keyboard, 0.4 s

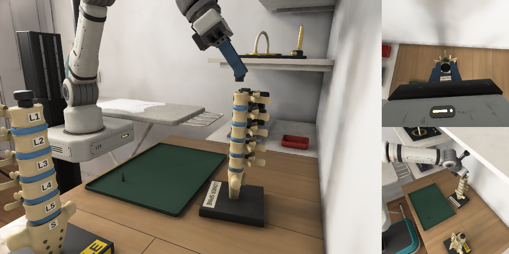R 103 25 518, 57 81 -16, -28 1 -96, 22. Camera 1163, 0 28 96, 100 -1 0

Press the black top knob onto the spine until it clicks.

> d5 f7 q1 j1 x22
